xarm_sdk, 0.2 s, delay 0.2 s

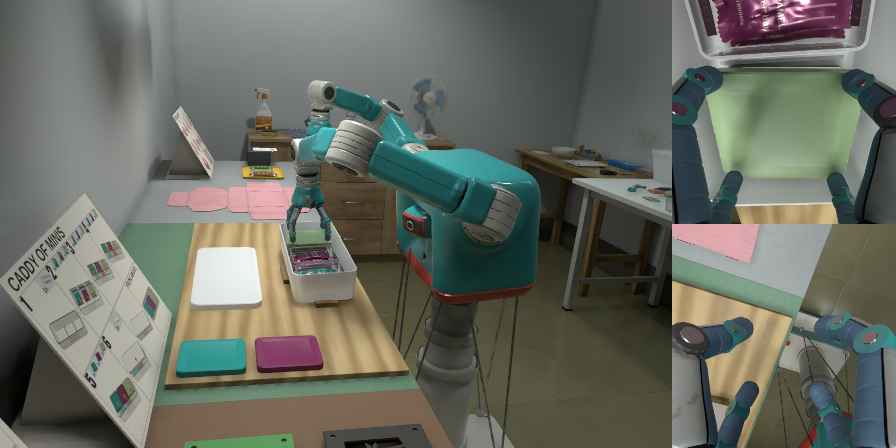R 332 -442 992, 1 0 -100, -90 43 0, 64, tips 0 -39 123, 38 0 123, 0 38 123, -39 0 123. L 401 -74 871, -6 -4 -100, 72 69 -7, 108, tips 0 60 123, 63 0 123, 0 -61 123, -63 0 123. Base. Camera 569 1295 1323, -17 -94 -30, -99 16 5
right.set_servo_cartesian([331.6, -442.1, 992.4, -179.8, 0.3, -115.2])
right.set_gripper_position(429)
right.move_thumb(0.0, -38.5, 122.8)
right.move_index(38.3, 0.0, 123.4)
right.move_middle(0.0, 38.5, 123.0)
right.move_ring(-38.8, 0.0, 122.9)
left.set_servo_cartesian([400.7, -74.0, 871.3, -175.9, -0.8, 133.7])
left.set_gripper_position(726)
left.move_thumb(0.0, 60.5, 123.1)
left.move_index(63.2, 0.0, 123.1)
left.move_middle(0.0, -60.6, 122.9)
left.move_ring(-63.1, 0.0, 122.6)
base.move(0.0, 0.0, 0.0)

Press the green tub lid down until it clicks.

right.set_servo_cartesian([331.4, -442.0, 992.6, -179.8, 0.3, -115.2])
right.set_gripper_position(433)
right.move_thumb(0.0, -38.6, 122.7)
right.move_index(38.8, 0.0, 123.3)
right.move_middle(0.0, 39.1, 122.9)
right.move_ring(-38.9, 0.0, 122.8)
left.set_servo_cartesian([403.8, -59.4, 896.4, -175.8, -0.8, 133.3])
left.set_gripper_position(728)
left.move_thumb(0.0, 60.1, 123.1)
left.move_index(61.2, 0.0, 123.1)
left.move_middle(0.0, -60.6, 123.6)
left.move_ring(-61.3, 0.0, 122.6)
base.move(-0.2, 0.0, 0.0)
